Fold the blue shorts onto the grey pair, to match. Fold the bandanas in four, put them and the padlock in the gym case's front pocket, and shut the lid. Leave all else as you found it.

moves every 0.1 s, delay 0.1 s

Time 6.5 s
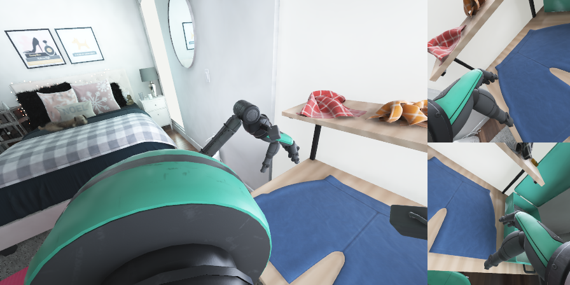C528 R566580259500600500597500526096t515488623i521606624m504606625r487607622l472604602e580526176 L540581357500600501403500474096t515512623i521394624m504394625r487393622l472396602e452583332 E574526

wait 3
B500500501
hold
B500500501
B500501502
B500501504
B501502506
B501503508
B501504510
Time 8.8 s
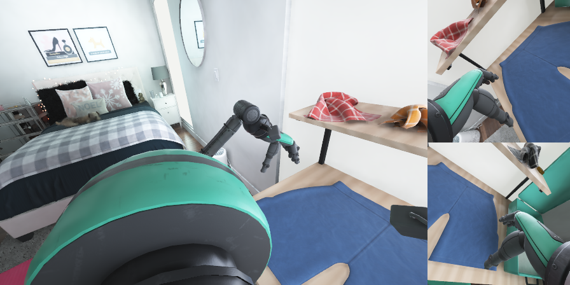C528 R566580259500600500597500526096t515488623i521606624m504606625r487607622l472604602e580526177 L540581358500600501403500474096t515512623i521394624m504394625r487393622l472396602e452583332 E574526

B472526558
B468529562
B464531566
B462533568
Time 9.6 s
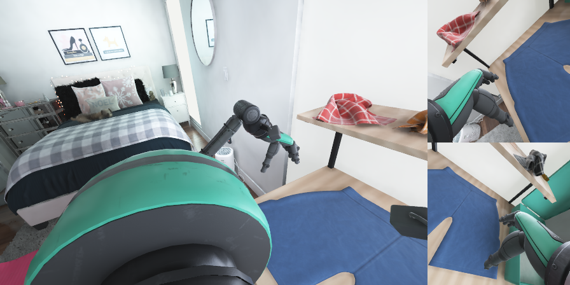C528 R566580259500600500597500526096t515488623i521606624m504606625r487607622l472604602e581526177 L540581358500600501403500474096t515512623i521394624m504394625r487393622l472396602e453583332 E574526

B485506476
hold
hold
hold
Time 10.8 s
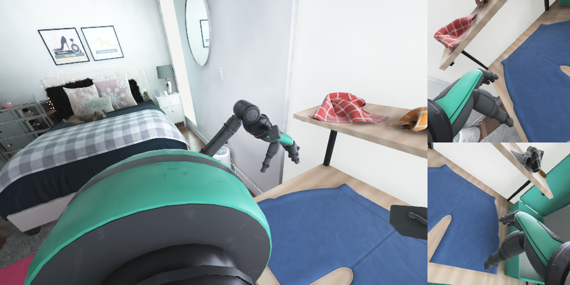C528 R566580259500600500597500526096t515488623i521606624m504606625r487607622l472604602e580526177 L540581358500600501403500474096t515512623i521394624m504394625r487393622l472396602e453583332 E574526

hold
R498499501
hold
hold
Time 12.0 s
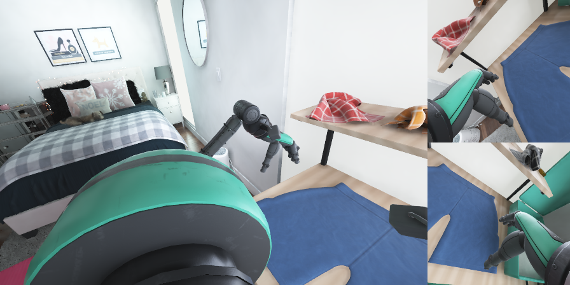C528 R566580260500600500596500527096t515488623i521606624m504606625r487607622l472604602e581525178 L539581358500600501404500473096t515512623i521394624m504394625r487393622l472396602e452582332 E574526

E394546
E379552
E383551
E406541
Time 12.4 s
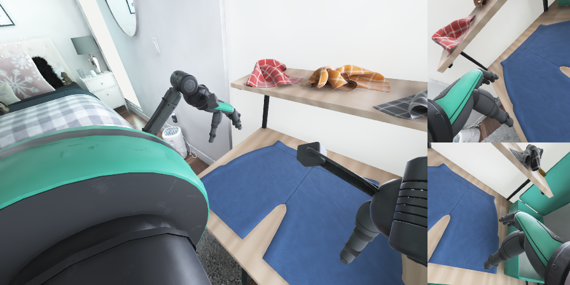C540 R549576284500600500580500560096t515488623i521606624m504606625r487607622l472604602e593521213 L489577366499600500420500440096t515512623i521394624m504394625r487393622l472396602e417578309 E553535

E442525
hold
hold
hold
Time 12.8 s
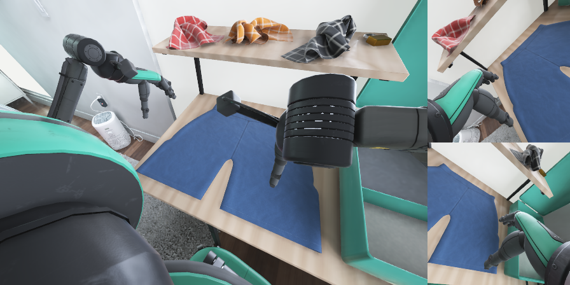C549 R529572299500600500557500582096t515488623i521606624m504606625r487607622l472604602e593518246 L446573358499600500443500418096t515512623i521394624m504394625r487393622l472396602e395575282 E534543

hold
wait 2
B499500501
B490500506
B475501516
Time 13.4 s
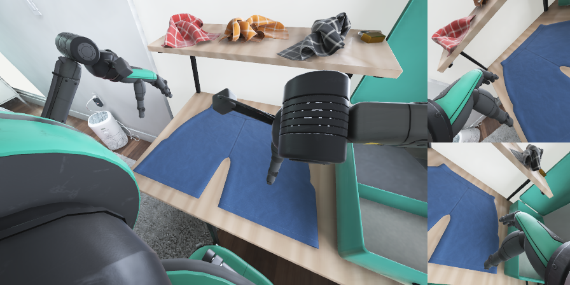C550 R528572300500600500556500583096t515488623i521606624m504606625r487607622l472604602e593517247 L444573357499600500444500417096t515512623i521394624m504394625r487393622l472396602e395574281 E534543

B459502528
B447505538
B437508548
B432511557
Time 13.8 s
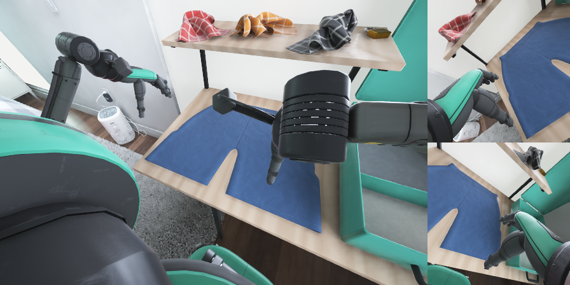C549 R528572300500600501556500583096t515488623i521606624m504606625r487607622l472604602e594518249 L445573358499600501444500417096t515512623i521394624m504394625r487393622l472396602e396575284 E534543

B433515562
B441518557
B453522550
hold
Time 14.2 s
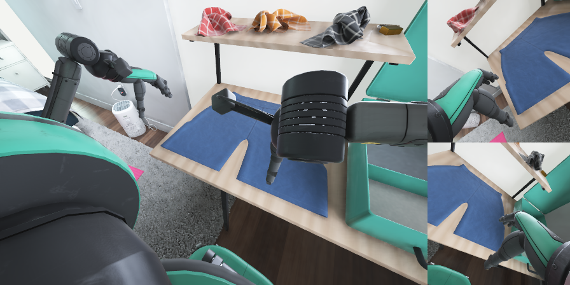C549 R528572301500600501556499583096t515488623i521606624m504606625r487607622l472604602e593518250 L444572359500600501444501417096t515512623i521394624m504394625r487393622l472396602e396575284 E534543

hold
hold
hold
hold
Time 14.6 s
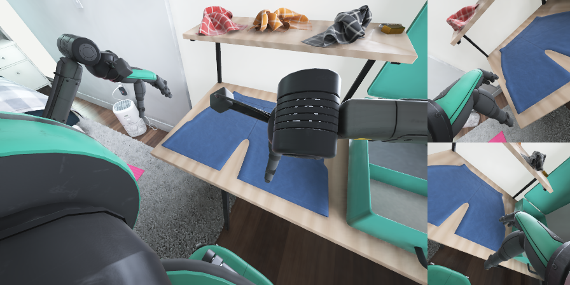C549 R528572301500600500556500583096t515488623i521606624m504606625r487607622l472604602e591518249 L444573359500600500444500417096t515512623i521394624m504394625r487393622l472396602e394575282 E534543

hold
hold
hold
hold
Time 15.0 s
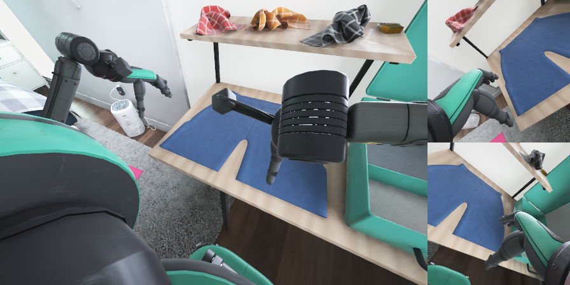C549 R528572300500600501556500583096t515488623i521606624m504606625r487607622l472604602e593518248 L444573358499600501444500417096t515512623i521394624m504394625r487393622l472396602e395575282 E534543

hold
B500501503
B500504511
B497511521
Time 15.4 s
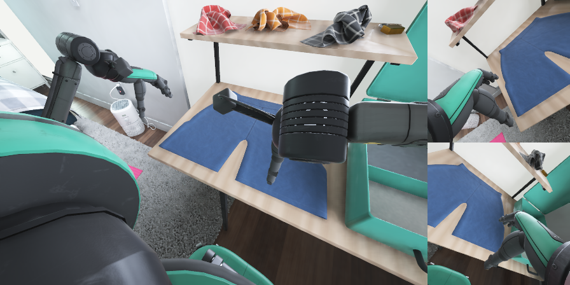C549 R529572300501600501556499583096t515488623i521606624m504606625r487607622l472604602e593518248 L445573358500600501444501417096t515512623i521394624m504394625r487393622l472396602e395575280 E534543

B493519540
B505517544
B507522557
B506526570
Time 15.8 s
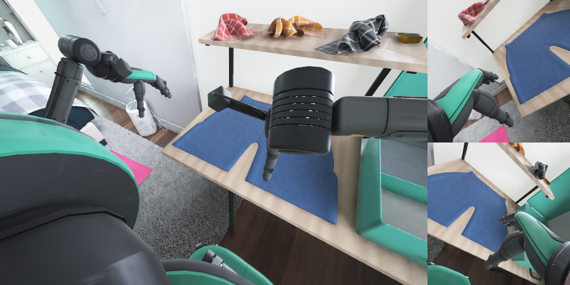C547 R526571305500600503556498583096t515488623i521606624m504606625r487607622l472604602e590519257 L443571363500600503443502418096t515512623i521394624m504394625r487393622l472396602e395576294 E534543

B506530578
B507531581
B510530580
B513528581
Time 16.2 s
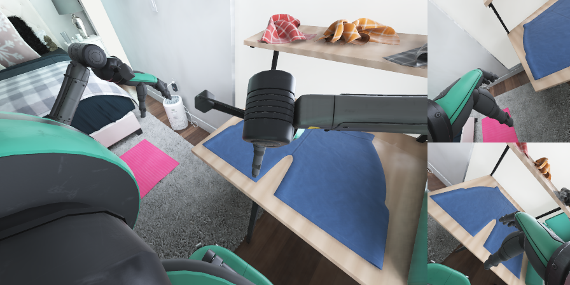C547 R520574310500600500553499585096t515488623i521606624m504606625r487607622l472604602e581521264 L440573369498600503442501419096t515512623i521394624m504394625r487393622l472396602e392576299 E534543

L499505511 B513526581
R518497523501507503500 L498504512496497498500 B513525581
R514496528501508502500 L488508515495496497500 B511525580
R510496530500509501500 L481512517494495497500 B510526577
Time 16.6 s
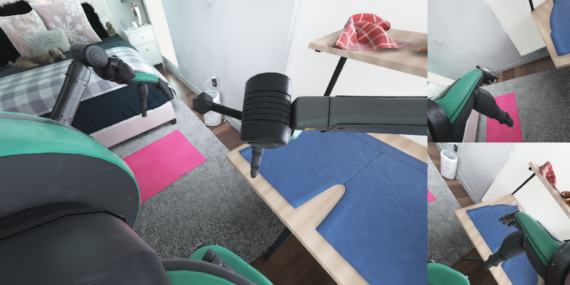C547 R520575311500600501553500585096t515488623i521606624m504606625r487607622l472604602e578521265 L440573370498600504441502419096t515512623i521394624m504394625r487393622l472396602e389576300 E534543

R509497528500508501500 L482513517494494497500 B508526571
R511496525 L485511514 B508525565
R511496522501507502500 L488509512495495497500 B507522557
R509497521 L488509512 B506518548
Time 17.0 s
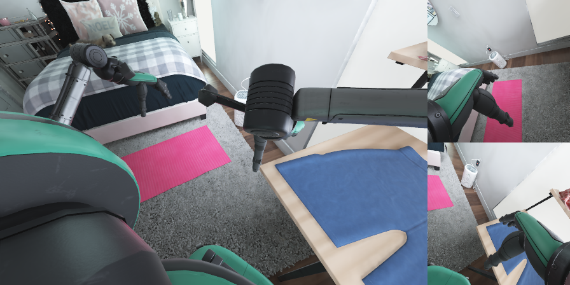C547 R522574313500600500555500583096t515488623i521606624m504606625r487607622l472604602e580521265 L439574371499600502443501418096t515512623i521394624m504394625r487393622l472396602e390575299 E534543

R507498521500506501500 L488510512495496498500 B504513538
B503510527
B502506516
R509498520
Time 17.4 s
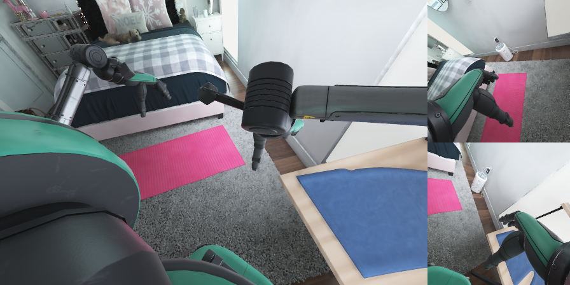C547 R522574313500600500556500583096t515488623i521606624m504606625r487607622l472604602e578521268 L438575372499600501443500418096t515512623i521394624m504394625r487393622l472396602e389576298 E534543

L490509512
hold
hold
L488510513
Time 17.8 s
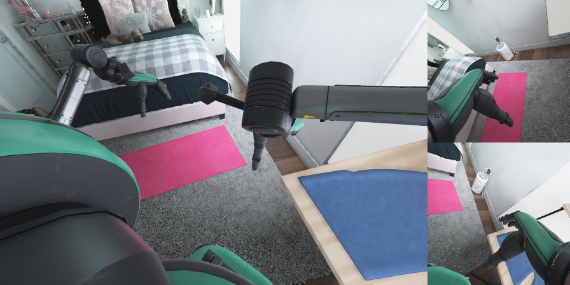C547 R522574314499600500556500583096t515488623i521606624m504606625r487607622l472604602e577521269 L438575372499600501443500418096t515512623i521394624m504394625r487393622l472396602e388575298 E534543

hold
hold
L489509512
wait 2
E495500
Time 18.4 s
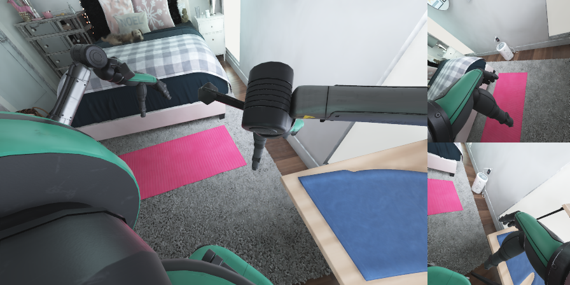C547 R522574314499600500556500583096t515488623i521606624m504606625r487607622l472604602e577521269 L438575372499600501443500418096t515512623i521394624m504394625r487393622l472396602e388575298 E534543

L489510512 E477500
E448499
E414499
E383498
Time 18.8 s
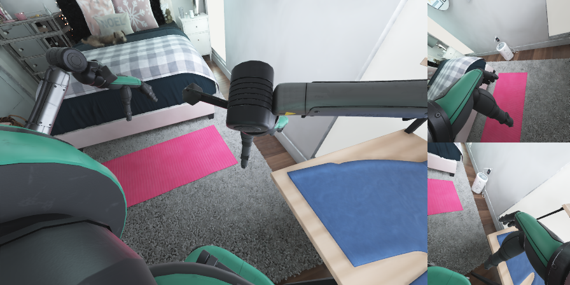C547 R512574316499600500546500589096t515488623i521606624m504606625r487607622l472604602e572521278 L422575364499600501453500412096t515512623i521394624m504394625r487393622l472396602e381575285 E527543

E361498
E350498
E351498
E364498
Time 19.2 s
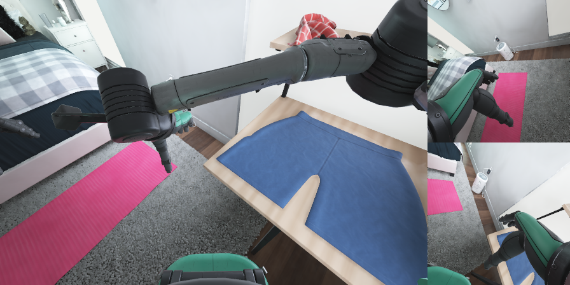C549 R463573311499600500492500600096t515488623i521606624m504606625r487607622l472604602e534521311 L361574303499600500508500400096t515512623i521394624m504394625r487393622l472396602e369575214 E495543

E388498
E422499
hold
hold
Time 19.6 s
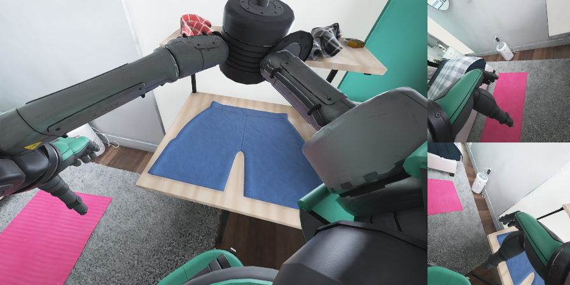C549 R430574287499600500449500586096t515488623i521606624m504606625r487607622l472604602e494521319 L342575235499600500551500414096t515512623i521394624m504394625r487393622l472396602e388575159 E468542

hold
hold
hold
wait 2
R484500515 L484511494e507508499
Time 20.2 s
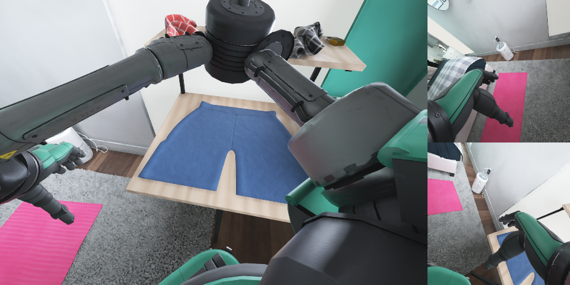C549 R428574285499600500445500584096t515488623i521606624m504606625r487607622l472604602e491521319 L342575229499600500554500416096t515512623i521394624m504394625r487393622l472396602e391575155 E466542

R484507515e539501521 L485518495e507517502
R484516516e537510523 L485526496e507527505
R485523516498505500500e536517525 L486533497500497495500e507534507
R485527516e535520526 L486536497e508537507
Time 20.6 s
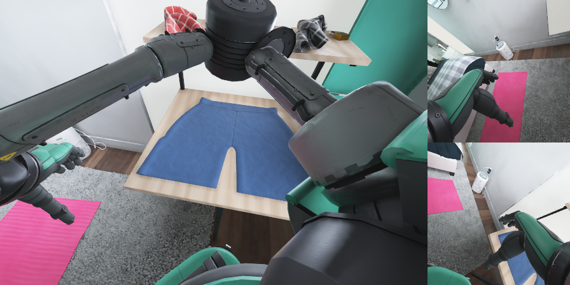C550 R429574283500600500445500584096t515488623i521606624m504606625r487607622l472604602e491519318 L343575228499600499555500416096t515512623i521394624m504394625r487393622l472396602e393575155 E466542

R486526515e534521526 L487535497e508536506
R487524513499505500500e533520525 L488532497e507533505
R488520512e533517524 L489528497500498496500e505531505
R488518512e532516524 L490525497e505530505
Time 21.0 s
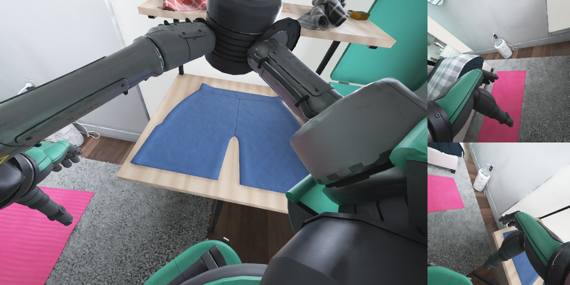C552 R433574279500600499445501584096t515488623i521606624m504606625r487607622l472604602e493519317 L347575225499600499554500416096t515512623i521394624m504394625r487393622l472396602e397578155 E466542

R489516511e532514524 L490523497501498497500e504528505
R489510510e531511523 L490516498e500526505
R489502510500504501500 L491509498502499497500e498517504
L491503498e500507502
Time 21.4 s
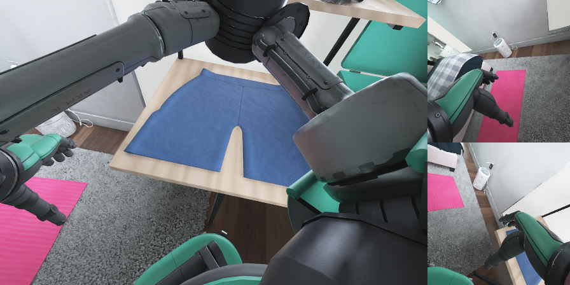C555 R436569275500600499447501585096t515488623i521606624m504606625r487607622l472604602e494517315 L350570221499600499554500416096t515512623i521394624m504394625r487393622l472396602e399578154 E466542

L492502498501499497500
L492504498
hold
hold
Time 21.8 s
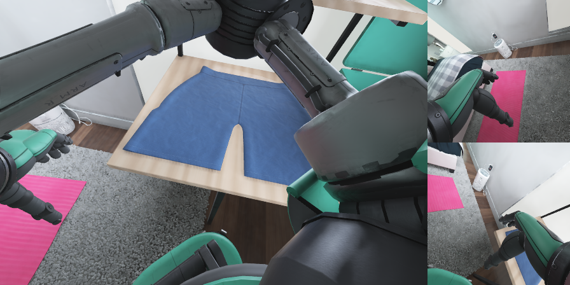C555 R436568275499600500446499584096t515488623i521606624m504606625r487607622l472604602e494517315 L350569220499600500553501416096t515512623i521394624m504394625r487393622l472396602e399579155 E466542

R488501509497504499500
R490502506494504499500e539496519
R492505504490505498500e542496520
R494507501485506497500e545501522
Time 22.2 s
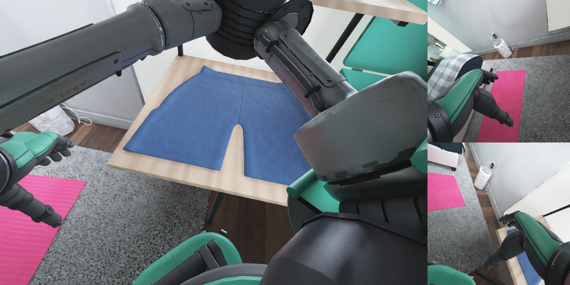C555 R437569274500600496447504584096t515488623i521606624m504606625r487607622l472604602e495517315 L350569220499600500553500415096t515512623i521394624m504394625r487393622l472396602e399579154 E466542

R495509497481507497500e548504523
R496509493476508496500e551507524
R497506490471509496500e557508525
R498504485467510495500e559512525
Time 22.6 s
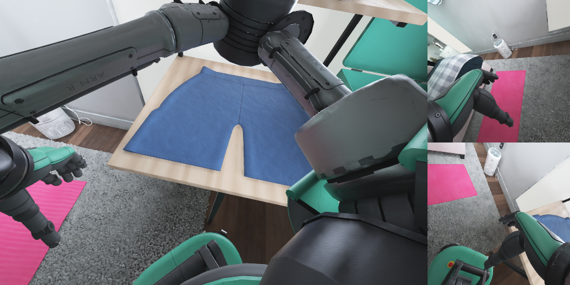C555 R440573267505595468452530582096t515488623i521606624m504606625r487607622l472604602e498520318 L350570221499600500553500415096t515512623i521394624m504394625r487393622l472396602e399579154 E466542

R497498481463512495500e561513523
R494490477459514495500e563515521
R491480477456517496500e567517519
R487471480453519496500e570518517
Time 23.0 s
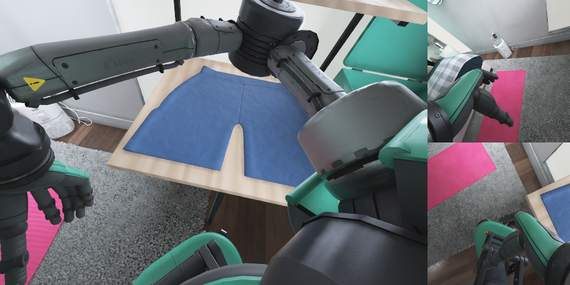C555 R443570254501565424466572561096t515488623i521606624m504606625r487607622l472604602e506527322 L350569220499600500553500415096t515512623i521394624m504394625r487393622l472396602e399579154 E466542

R483462487451522496500e573520514
R478453498449525496500e576520511
R474448513447528496500e579520507 L490504499
R470447529447530496500e582520503
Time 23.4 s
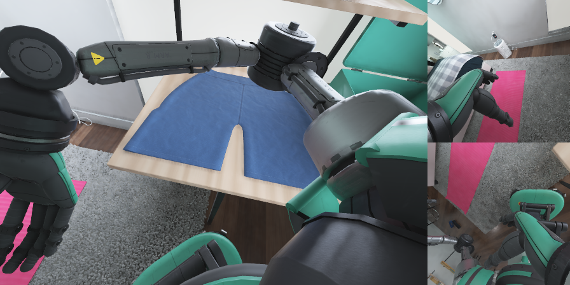C555 R437551249473503404482598508096t515488623i521606624m504606625r487607622l472604602e518535325 L350570220499600500553500415096t515512623i521394624m504394625r487393622l472396602e399579154 E466542

R469451549447533495500e583519497
R470459570447536493500e585518492
R475473589447539491500e586517487
R484489605449540490500e587514482
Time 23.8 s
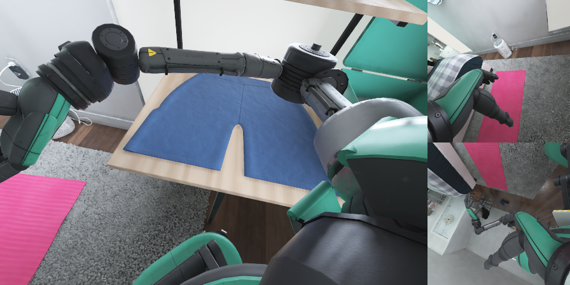C555 R426531276430449450477582448096t515488623i521606624m504606625r487607622l472604602e533542326 L350569221499600500553500415096t515512623i521394624m504394625r487393622l472396602e399579155 E466542

R496507614450541489500e586512477
R509521618450542488500e584509473
R521532615447542486500
R530532605445541488500
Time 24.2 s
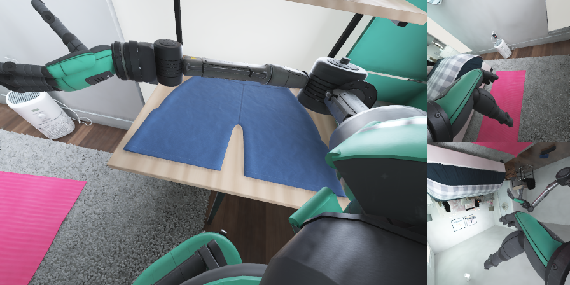C555 R428535326417457535447542426096t515488623i521606624m504606625r487607622l472604602e550545323 L350569220499600500553500415096t515512623i521394624m504394625r487393622l472396602e399579154 E466542

R536536587446538490500
R539548567447535491500
R542547552451533494500
R541544536455530495500
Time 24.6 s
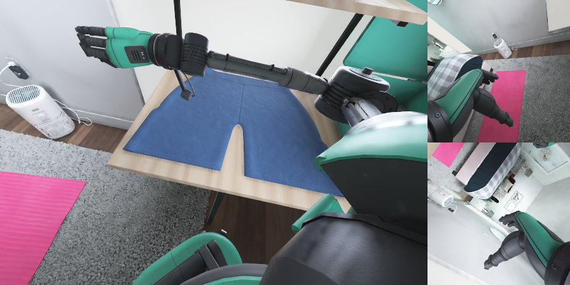C555 R447553360449515585415503448096t515488623i521606624m504606625r487607622l472604602e560546319 L350569220499600500553500415096t515512623i521394624m504394625r487393622l472396602e399579154 E466542

R539541522459528495500e552485472
R536537511463525495500
R531534502468521495500
R524529496472518496500
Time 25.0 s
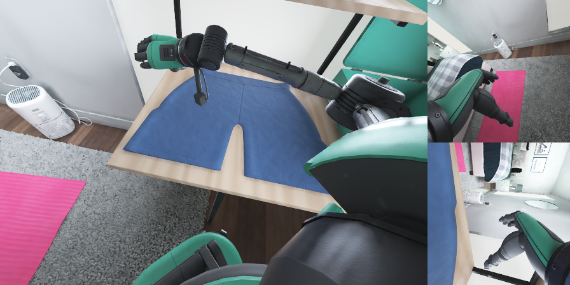C555 R470570369486563576401491489096t515488623i521606624m504606625r487607622l472604602e567547315 L350569221499600500553500415096t515512623i521394624m504394625r487393622l472396602e399579154 E466542

R518525491476515496500
R512520490481512496500
R506516490485508497500
R500512492489504498500
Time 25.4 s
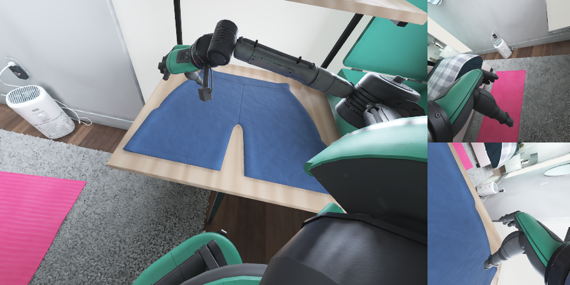C555 R483579366506584555401497515096t515488623i521606624m504606625r487607622l472604602e571545313 L350569221499600500553500415096t515512623i521394624m504394625r487393622l472396602e399579154 E466542

R494509494493501499500
hold
hold
hold
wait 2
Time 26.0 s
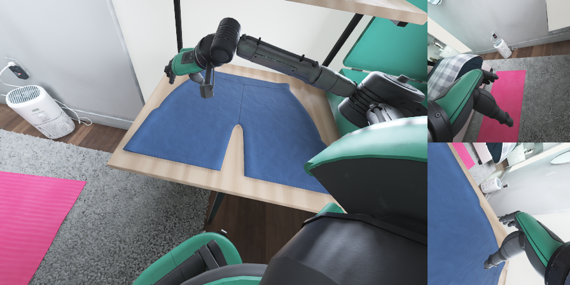C555 R486580365510587548402500520096t515488623i521606624m504606625r487607622l472604602e572544313 L350569220499600500553500415096t515512623i521394624m504394625r487393622l472396602e399579154 E466542

R484505496
hold
R484505496
hold
hold
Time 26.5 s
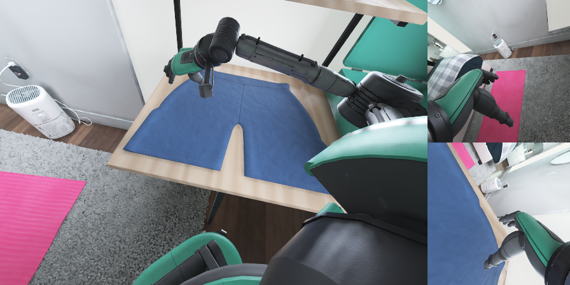C555 R486580365510587548402500520096t515488623i521606624m504606625r487607622l472604602e571544313 L350569220499600500553500415096t515512623i521394624m504394625r487393622l472396602e399579154 E466542

R486506496 L492504500501499497500
R486506497t500501500r500499500l500499500 L494504502501500497500t500499500r500501500l500501500
R487507500499497501500i500499500m500499500 L499504508501504497500i500501500m500501500
R487507502t500502501i500498501m500497500r500498500l500499501 L504504514501507497500t500498501i500502501m500503500r500502500l500501501
R489508505l500498502 L511504521500511497500l500502502
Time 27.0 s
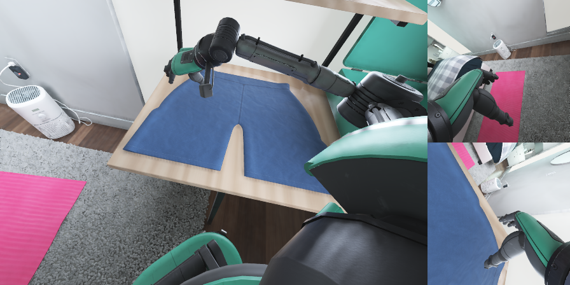C555 R486581366510587549402500520096t515489623i521605624m504606625r488606622l472603603e571544313 L352570222499600500551501414096t515511623i521395624m504394625r488394622l472397603e399579155 E466542

R490509507t500502501i500498501m500497500r500497500l501496502 L516504527500514497500t500498501i500502501m500503500r500503500l501504502
R492509509l500498501 L520504531500517497500l500501501
R493510510499498500500t500503501i500497501m500497500r500498500 L522503533501518497500t500497501i500503501m500503500r500502500l499500500
R494510511t500505501i500498500m500499500r500498500l499502499 L523503534501518498500t500495501i500502500m500501500r500502500l499498499
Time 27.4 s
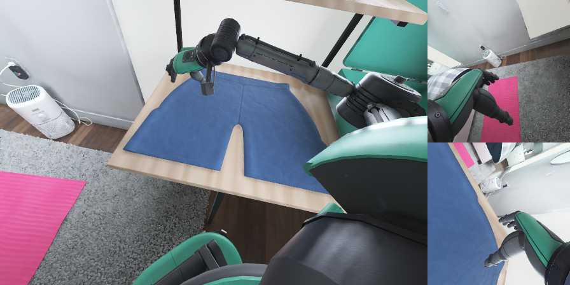C555 R487582370509587549402499519096t515491624i521603625m504603625r488603622l473598606e571545313 L361570233499600499531499405096t515509624i521397625m504397625r488397622l473402605e396578156 E466542

R496510511t500510502i500496501m500498500r500497500l499501500 L524502534501518498500t500490502i500504501m500502500r500503500l499500500
R497509511499499500500t500502500i500499500m500497500 L524502534500519498500t500498500i500501500m500502500l500499500
R499510512t500500499m500496500r500497500l500499500 L525501535500520499500t500500499m500504500r500503500l500501500
R499510513 L526501535501520500500
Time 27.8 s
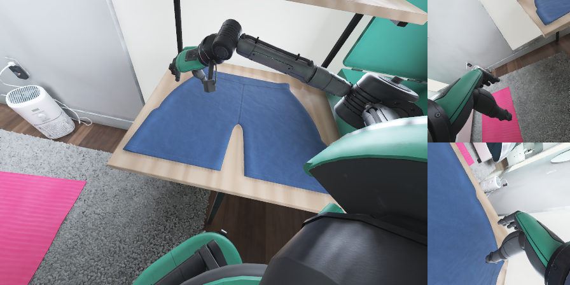C555 R488583374509587549402499519085t515498626i521596627m504600625r488600622l472599605e570545313 L373571246499600499504499400085t515502626i521404627m504400625r488400622l472402606e391575159 E466542

R500510513500499499500t500501499i500504498m500497500r500497500 L526502535501520500500t500499499i500496498m500504500r500504500
R500509513500500499500i500504498l500499501 L526502534501520500500i500496498l500501501
R500509512t500503500i500501498m500497500r500496500l500498501 L527503533500520499500t499497500i500499498m500503500r500503500l500502501
R500509513t500508501i500504499 L527504532500520499500t500492501i500496499m500502500r500502500e473480538
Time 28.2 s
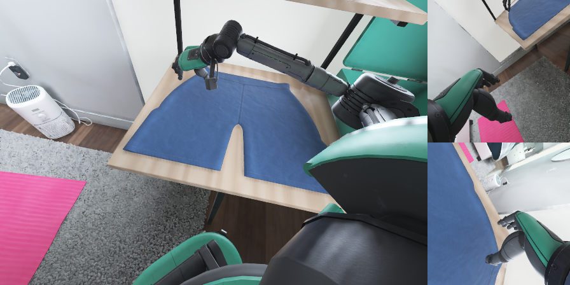C555 R489585379510586549402500520083t515498624i521595627m504596625r488597622l472597606e569546314 L386571260499600499477499403083t516502624i521405627m504404625r488404622l472403606e382569165 E466542

R499510513t500503500i500506498m500498500l500501500 L526504532500520500500t500497500i500494498m500502500r500502500l500499500
R499510512i500500499m500497500r500498500l500499501 L526504534501520500500i500500499m500502500r500502500l500501501
R499510512t500501499i500494499m500496500r500497500l500497502 L526504535500520500500t500499499i500506499m500504500r500504500l500503502
R499509512t500502500i500496500m500499500r500498500l500498501 L528504534500521500500t500498500i500504500m500501500r500502500l500502501
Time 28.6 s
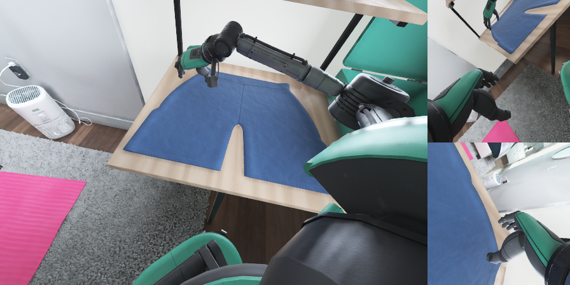C555 R490587384510587549402500520080t515502624i521600626m504593625r488594622l472596606e568547314 L398573273500600499452499412079t515498624i521400626m504407625r488406621l472403606e376566177 E466542

R499509512t500511501i500498501m500497500r500497500l500497501 L528503533500520500500t500489501i500502501m500503500r500503500l500503501
R499509513t499502500i500498500l500498501 L527505531501519499500t500498500i500502500l500502501
R499508514t499501500i500497500m500496500r500496500l500497501 L526506529501519499500t500499500i500504500m500504500r500503500l500503501
R499508515i500493499 L526509527500519499500i500507499
